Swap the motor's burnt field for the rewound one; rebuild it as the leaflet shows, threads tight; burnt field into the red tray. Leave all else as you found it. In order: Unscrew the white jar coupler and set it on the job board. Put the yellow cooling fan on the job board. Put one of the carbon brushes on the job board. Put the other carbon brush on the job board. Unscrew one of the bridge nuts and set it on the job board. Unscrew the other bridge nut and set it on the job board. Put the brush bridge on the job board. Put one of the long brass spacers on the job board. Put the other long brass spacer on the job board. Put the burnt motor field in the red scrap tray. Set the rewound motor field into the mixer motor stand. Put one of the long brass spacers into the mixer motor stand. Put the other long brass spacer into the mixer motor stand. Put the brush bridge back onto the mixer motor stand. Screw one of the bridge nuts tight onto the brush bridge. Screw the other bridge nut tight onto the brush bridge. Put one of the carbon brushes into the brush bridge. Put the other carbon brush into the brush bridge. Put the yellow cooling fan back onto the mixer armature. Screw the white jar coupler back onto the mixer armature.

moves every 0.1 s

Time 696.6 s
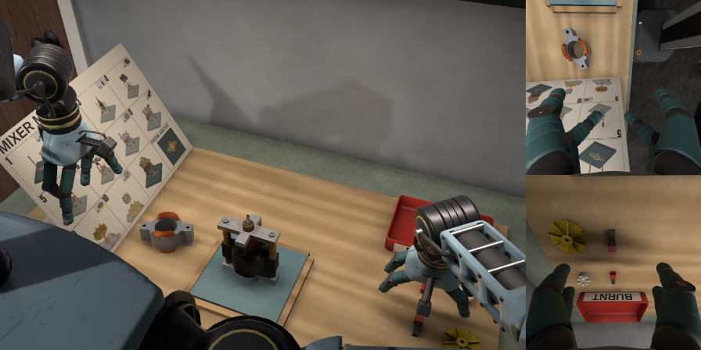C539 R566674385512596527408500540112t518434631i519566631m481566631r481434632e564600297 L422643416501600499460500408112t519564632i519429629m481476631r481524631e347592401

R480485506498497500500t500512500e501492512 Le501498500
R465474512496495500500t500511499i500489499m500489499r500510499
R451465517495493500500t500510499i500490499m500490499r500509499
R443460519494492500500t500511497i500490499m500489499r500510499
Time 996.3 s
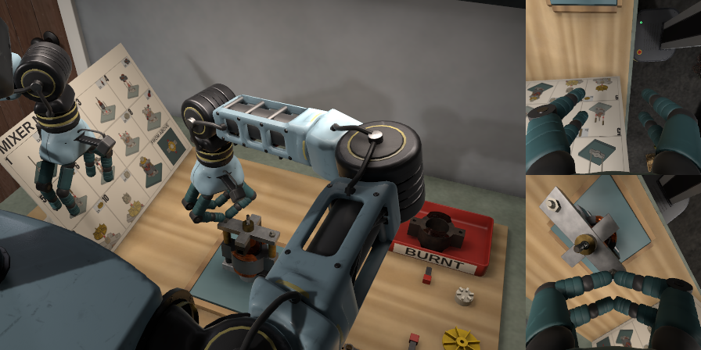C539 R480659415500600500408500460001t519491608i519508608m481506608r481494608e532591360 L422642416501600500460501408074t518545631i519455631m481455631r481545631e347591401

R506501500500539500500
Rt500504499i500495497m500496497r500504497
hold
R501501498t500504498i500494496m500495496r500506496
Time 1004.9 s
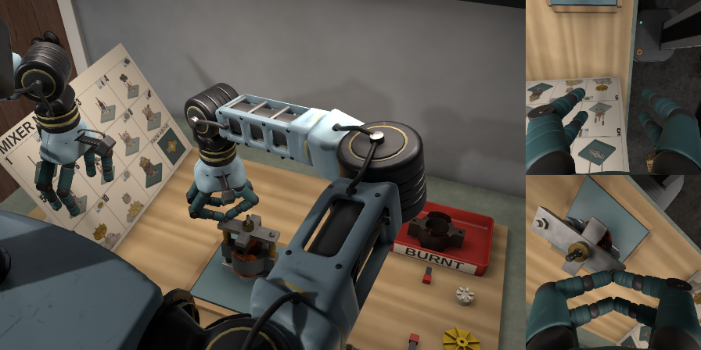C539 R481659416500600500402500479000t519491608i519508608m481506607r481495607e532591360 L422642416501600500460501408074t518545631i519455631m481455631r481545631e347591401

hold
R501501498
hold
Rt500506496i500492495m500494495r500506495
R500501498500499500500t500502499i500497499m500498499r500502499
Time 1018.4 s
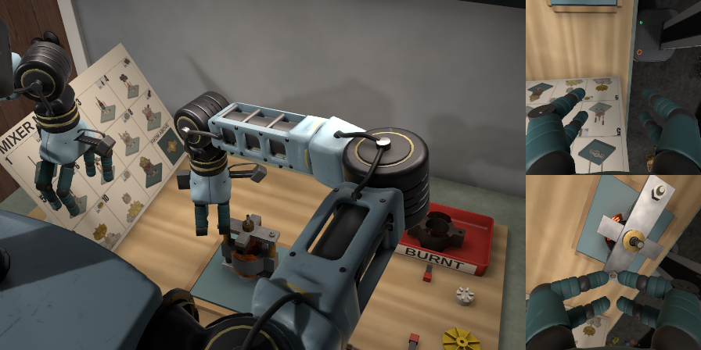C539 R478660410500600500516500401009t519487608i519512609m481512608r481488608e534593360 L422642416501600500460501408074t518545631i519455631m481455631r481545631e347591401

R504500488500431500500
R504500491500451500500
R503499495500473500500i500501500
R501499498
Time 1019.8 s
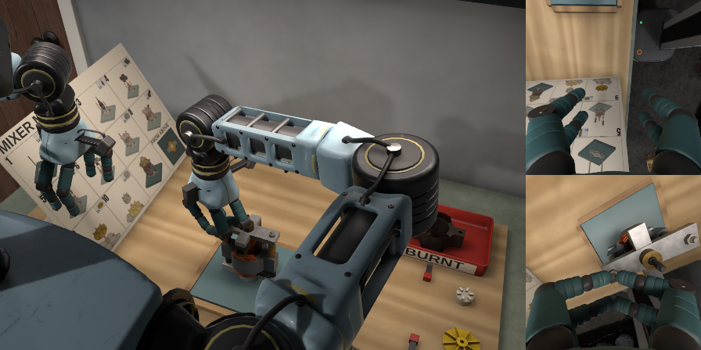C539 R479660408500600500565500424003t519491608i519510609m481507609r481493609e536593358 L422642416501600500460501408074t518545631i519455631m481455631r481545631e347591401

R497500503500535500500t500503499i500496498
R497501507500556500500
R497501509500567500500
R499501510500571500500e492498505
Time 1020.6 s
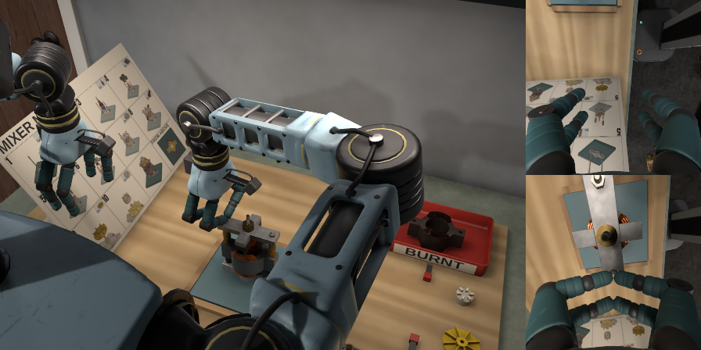C539 R479660414500600500440500420001t519492608i519509608m481506608r481493608e532592361 L422642416501600500460501408074t518545631i519455631m481455631r481545631e347591401

R510501505501573500500
R509501503501561500500
R506501501500538500500
R503501499500518500500
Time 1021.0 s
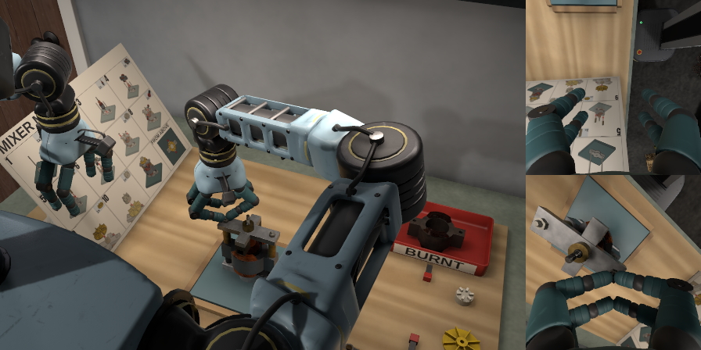C539 R481660416500600500402500479001t519492608i519509608m481506608r481493608e532591360 L422642416501600500460501408074t518545631i519455631m481455631r481545631e347591401

R501501499
hold
hold
Ri500498499
R499501498501495501500t500501500i500499500m500499500r500501500
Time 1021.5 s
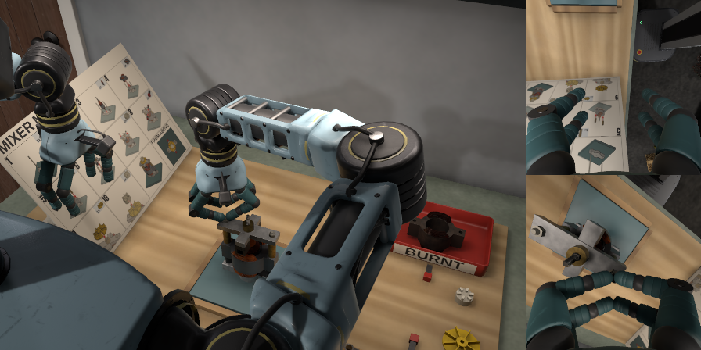C539 R482660416501600500401501484001t519492608i519509608m481506608r481493608e532591360 L422642416501600500460501408074t518545631i519455631m481455631r481545631e347591401

R496501497500476501500t500499500i500501500m500501500r500499500
R493501496500454500500t500496500i500504500m500503500r500497500
R491501494500438500500m500504500r500496500
R491501492501430500500
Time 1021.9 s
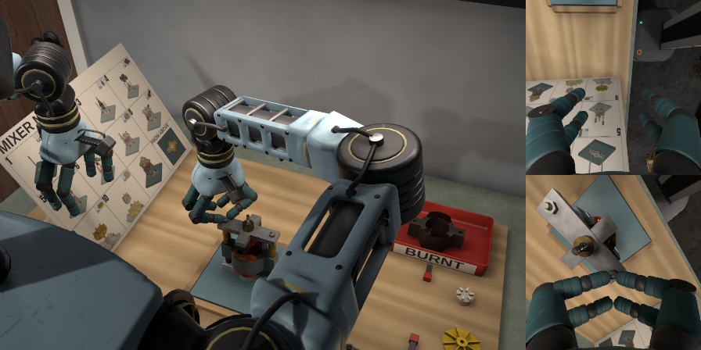C539 R480660415500600500416500445006t519489608i519511608m481509608r481491608e532592360 L422642416501600500460501408074t518545631i519455631m481455631r481545631e347591401

R493500489501428500500
R495499488500428500500m500502500r500498500
R498499487500428500500m500502500
R500500487500428500500m500502500e506501496
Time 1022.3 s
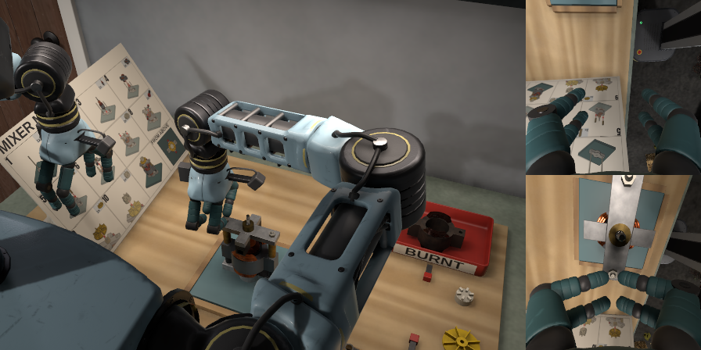C539 R477660412500600500485500401009t519488608i519513608m481511609r481488609e533593360 L422642416501600500460501408074t518545631i519455631m481455631r481545631e347591401

R503500487500428500500t500499501i500500501e506500496
R504499489500432500500
R504499491500451500500r500499501
R503500495500473500500
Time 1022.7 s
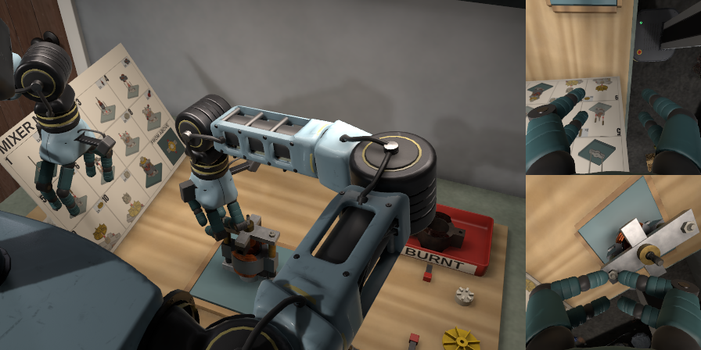C539 R478660408500600500558500418010t519487609i519513609m481512609r481488609e536593358 L422642416501600500460501408074t518545631i519455631m481455631r481545631e347591401

R501500497
hold
hold
hold
Rt500505500i500495500m500495501r500505500
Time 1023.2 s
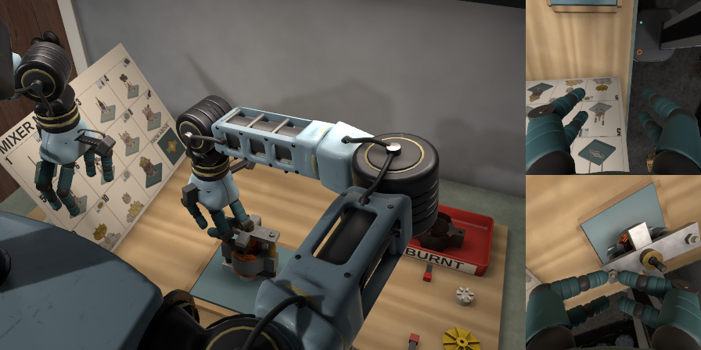C539 R479660408500600500565500424010t519487609i519513609m481513609r481487609e536593358 L422642416501600500460501408074t518545631i519455631m481455631r481545631e347591401

hold
Rt500505500i500495500m500495500r500505500
Rt500499500i500501500m500495500r500505500
Rt500502498i500497498m500498498r500502498
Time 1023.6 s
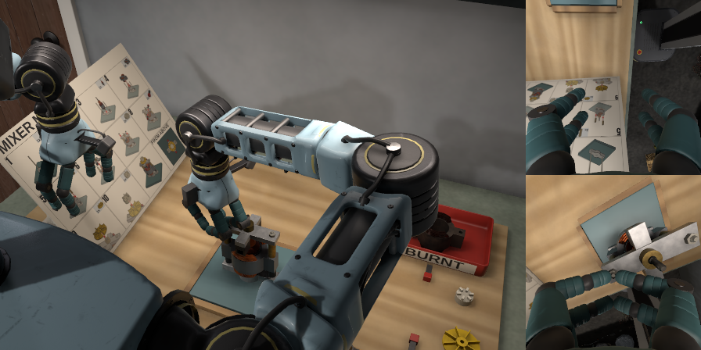C539 R479660408500600500565500424004t519490610i519510610m481508609r481492609e536593358 L422642416501600500460501408074t518545631i519455631m481455631r481545631e347591401

Rt500503497i500495496m500497497r500503497
R500500501500513500500t500504498
R498500504500535500500
R497500507500556500500i500497499
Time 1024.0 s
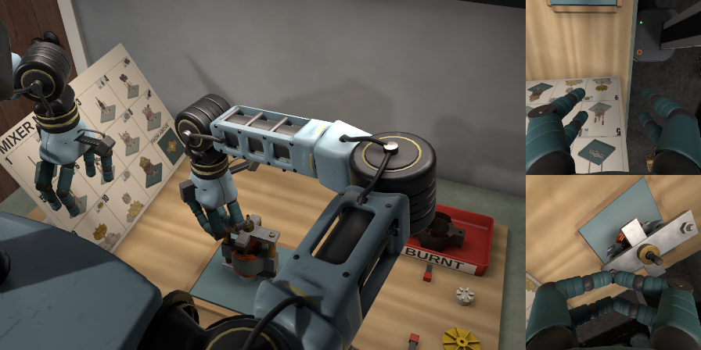C539 R478660409500600500546500411001t519492608i519509608m481506608r481494608e535593358 L422642415501600500460501408074t518545631i519455631m481455631r481545631e347591401

R498501509500567501500
R500501510500572501500
R502501510500573500500
R504501509500573500500e493495504
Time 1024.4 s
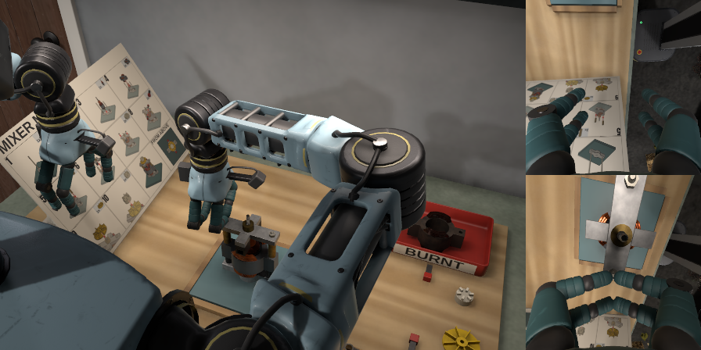C539 R478660412500600500477500403001t519492608i519508608m481506608r481494608e533593360 L422642416501600500460501408074t518545631i519455631m481455631r481545631e347591401

R507501508500573500500
R509501507500573500500
R510501505501573500500
R509501503501560500500
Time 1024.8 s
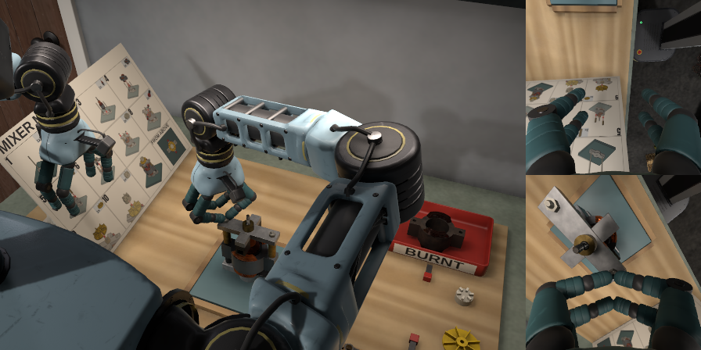C539 R480660415501600500408500461001t519492608i519508608m481506608r481494608e532591360 L422642416501600500460501408074t518545631i519455631m481455631r481545631e347591401

R506501501501538500500
Rt500503499i500496498m500497498r500503498
Rt500503498i500495497m500496497r500504497
hold
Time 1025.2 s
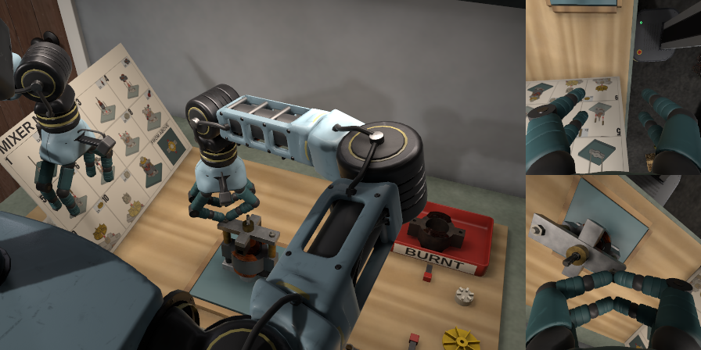C539 R481660416501600500401501483001t519492608i519508608m481506608r481494608e532591360 L422642416501600500460501408074t518545631i519455631m481455631r481545631e347591401

Rt500504497i500494496m500495496r500505496
Rt500503498i500495497m500496497r500504497
Rt500501499i500498499m500499499r500501499
R500501498500496501500t500499500i500501500m500501500r500499500
R497501497500477501500t500497500i500504500m500504500r500496500
R494501495500455500500t500496500m500504500r500496500
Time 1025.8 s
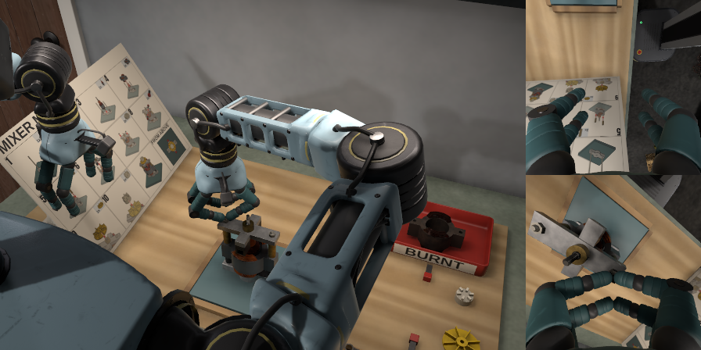C539 R481660416500600500403500476002t519491608i519509608m481507608r481492608e532591360 L422642416501600500460501408074t518545631i519455631m481455631r481545631e347591401

R492500493500438500500
R491500492500431500500i500502500
R493499490500428500500i500501500
R495499488500428500500t500500501m500502501r500498501
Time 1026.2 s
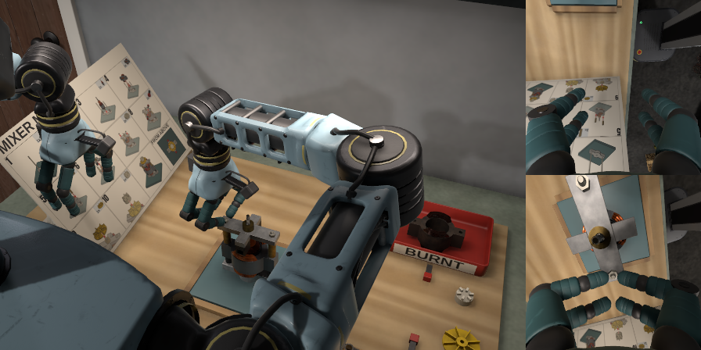C539 R479660414500600500437500422009t519487608i519512608m481510608r481489608e532593360 L422642416501600500460501408074t518545631i519455631m481455631r481545631e347591401

R498499488500428500500i500500501m500502501
R500500487500428500500t500500501m500502501r500498501
R503500488500428501500i500500501e507499495
R504500488500431501500m500501501e507499495
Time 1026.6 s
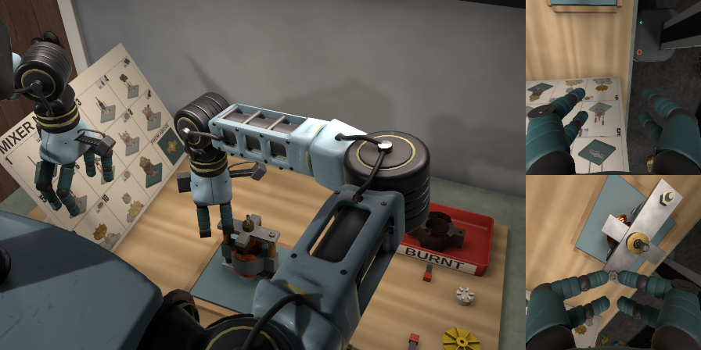C539 R478660410500600500526500404009t519487609i519513609m481512608r481488609e534593359 L422642416501600500460501408074t518545631i519455631m481455631r481545631e347591401

R503499491500451500500e507500495
R502500495500473500500e502502499
R501500497
hold
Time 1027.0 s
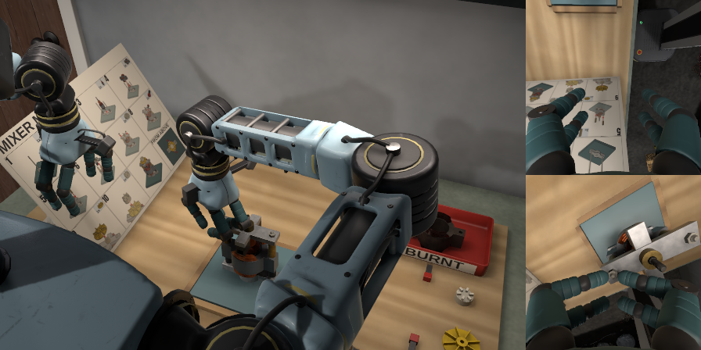C539 R479660408500600500564500423009t519487609i519513609m481513609r481487609e536593358 L422642416501600500460501408074t518545631i519455631m481455631r481545631e347591401

hold
Rt500499500
Rt500505500i500495500m500495500r500505500
hold
Rt500505500i500495500m500495500
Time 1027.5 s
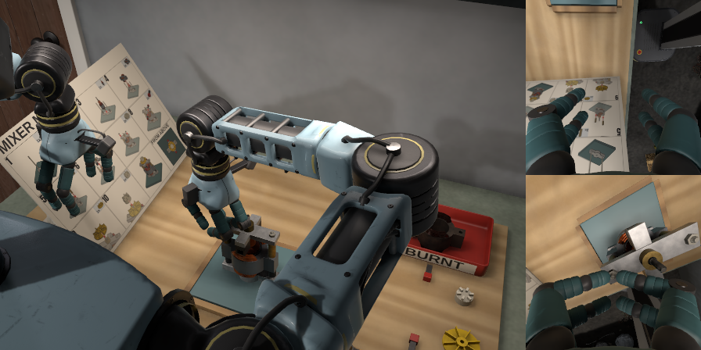C539 R479660408500600500565500424004t519490610i519510609m481510609r481490609e536593358 L422642416501600500460501408074t518545631i519455631m481455631r481545631e347591401

Rt500499500i500501500m500495500r500505501
Rt500502498i500497498m500499499r500501499
Rt500504497i500495496m500497497r500503497
R499500501500513500500
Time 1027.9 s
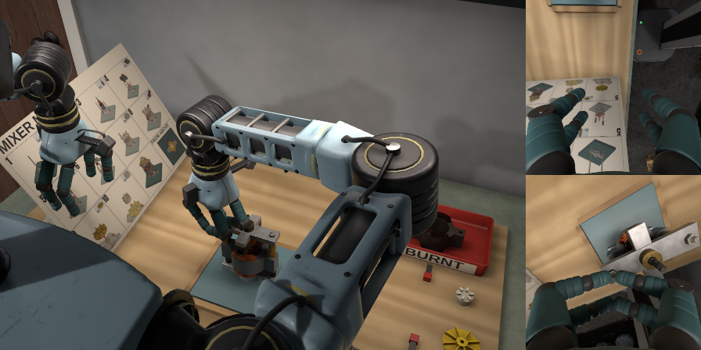C539 R479660408500600500564500423001t519492608i519509608m481507608r481493608e536593358 L422642416501600500460501408074t518545631i519455631m481455631r481545631e347591401

R498500504500535500500
R497501507500556500500i500497499r500502499
R498501509500567500500t500502499
R500501510501572500500
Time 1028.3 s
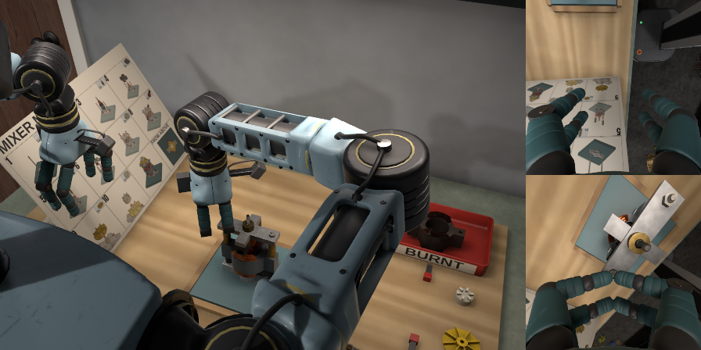C539 R477660411500600500509500400001t519492608i519509608m481506608r481493608e534593359 L422642416501600500460501408074t518545631i519455631m481455631r481545631e347591401

R502501510501573500500
R505501510501573500500
R507501509500573500500e496497502
R509501507500573500500e498497501
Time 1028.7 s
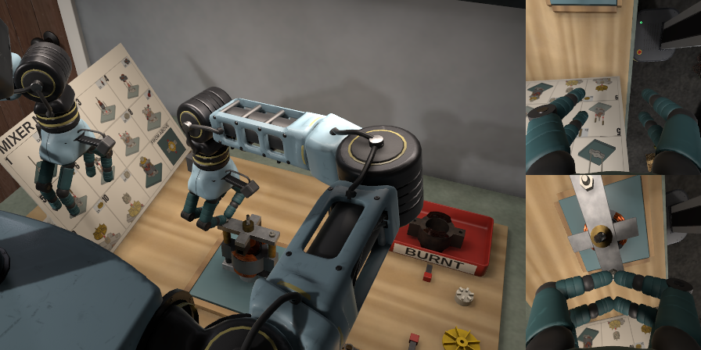C539 R479660414501600500431500427001t519492608i519508608m481506608r481493608e532592360 L422642416501600500460501408074t518545631i519455631m481455631r481545631e347591401

R510501505500573500500e500495499
R509501503501561500500
R506501501501538500500
hold
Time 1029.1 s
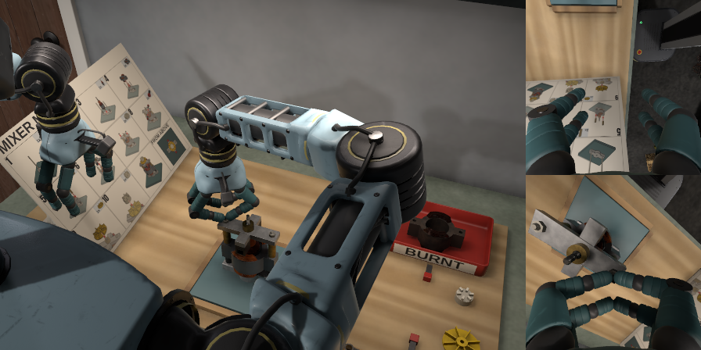C539 R481660416501600500402501481001t519491608i519508608m481506608r481493608e532591360 L422642416501600500460501408074t518545631i519455631m481455631r481545631e347591401

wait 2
R501501499500501500500
hold
Ri500498499r500501499
Rt500501500i500499500m500499500
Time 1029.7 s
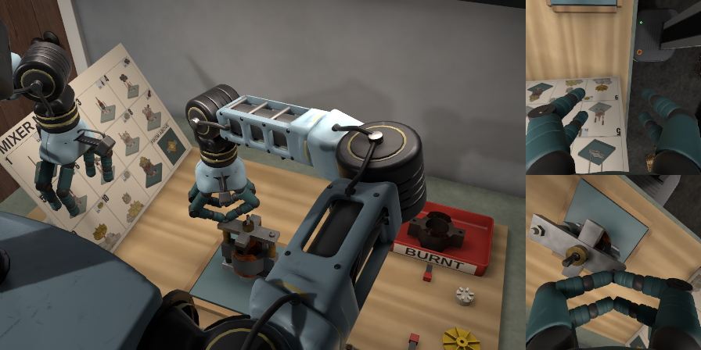C539 R481660416501600500401501484001t519492608i519508608m481506608r481493608e532591360 L422642416501600500460501408074t518545631i519455631m481455631r481545631e347591401

R500501498500496501500t500499500i500501500m500501500r500499500
R497501497500476501500t500496500i500503500m500503500r500497500
R493501495500454500500i500504500m500504500r500496500
R491500493501438500500
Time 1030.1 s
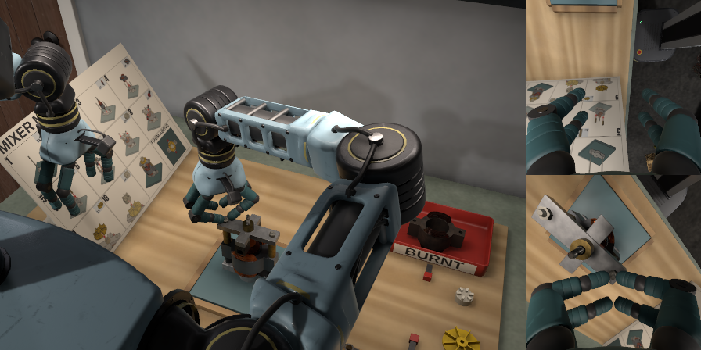C539 R480660415500600499411500453007t519488608i519511608m481509608r481490608e532591360 L422642416501600500460500408074t518545631i519455631m481455631r481545631e347591401

R492499492501431500500
R493499490501429500500
R495500489500428500500m500502500r500499500
R498500488500428500500r500498500
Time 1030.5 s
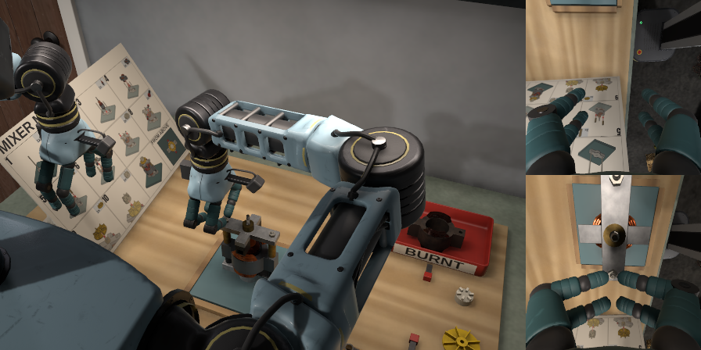C539 R478660412500600500474500403009t519488608i519512608m481511608r481489608e533593360 L422642416501600500460501408074t518545631i519455631m481455631r481545631e347591401

R500500487500428500500i500500501m500502501r500498501
R503499487500428500500t500499501
R504499488500431500500
R504499492500451500500e504498497
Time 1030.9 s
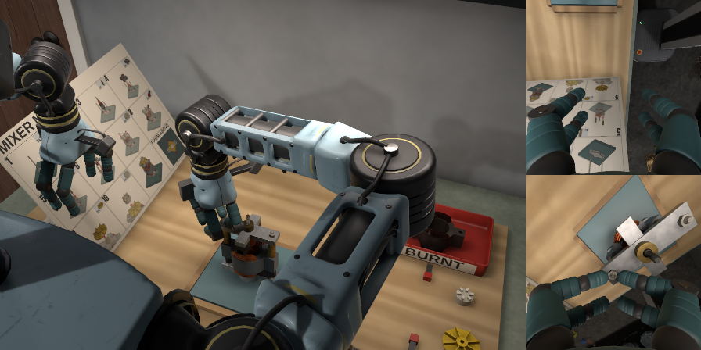C539 R478660408500600500553500415010t519487609i519513609m481513609r481487609e535594359 L422642416501600500460501408074t518545631i519455631m481455631r481545631e347591401

R502500495500473500500e501497499
Re500499500
hold
hold
